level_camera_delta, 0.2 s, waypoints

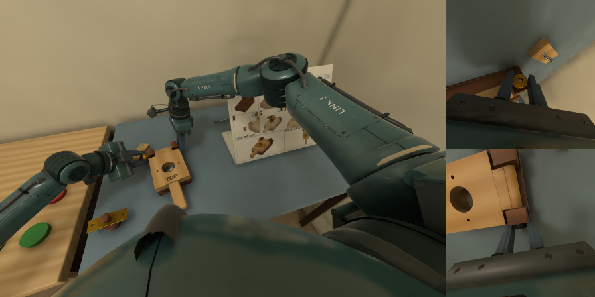R -165 420 400, -14 97 -17, -48 9 87, 25. L -291 424 335, 30 68 67, -39 -55 73, 27. Base. Head -18 48. Camera 465, 0 74 67, 100 0 0

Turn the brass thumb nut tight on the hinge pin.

R499501500486500492490 L501502498533501518494 B500500500 E500500
